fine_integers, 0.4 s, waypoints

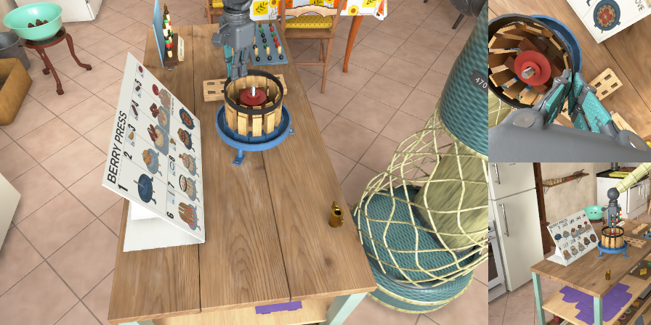R 690 -319 196, 2 -2 -100, 31 -95 3, 7. Base. Camera 909 414 726, -19 -61 -77, -95 32 -1
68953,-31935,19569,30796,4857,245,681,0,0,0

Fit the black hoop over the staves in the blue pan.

68932,-31873,19572,30373,4800,386,2181,2,0,-2
